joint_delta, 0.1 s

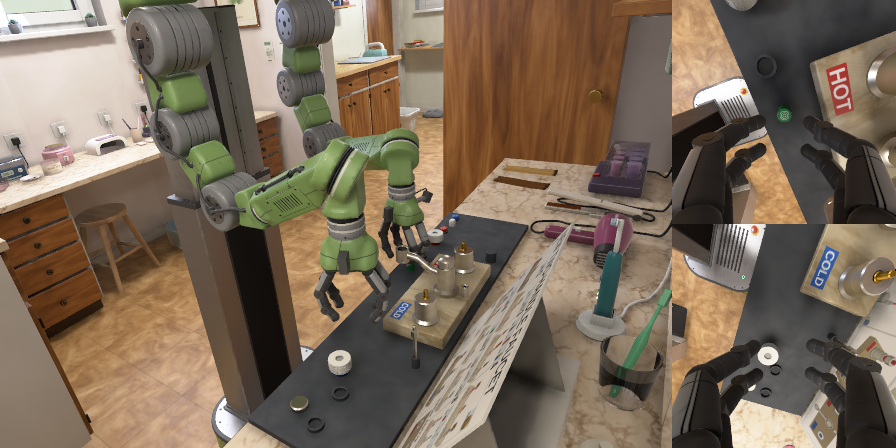R joints 5 -9 35 90 112 158 84, 451 -229 127, 0 1 -100, 92 38 1, 50, tips 19 -33 147, 18 33 146, -18 33 147, -18 -34 146. L joints -22 -23 43 83 133 130 -46, 392 71 61, 0 0 -100, 93 -36 0, 40, tips 19 28 147, 18 -28 147, -18 -29 146, -18 28 147. Torso joints 789. Base. Camera 816 -739 593, -54 72 -43, 82 56 -10

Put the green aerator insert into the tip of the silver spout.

R554514425529567418515499t500500500i500501500m500500500r500500500 L500500501500500501499501t500499500i500500500m500500500r500500500 B500500500
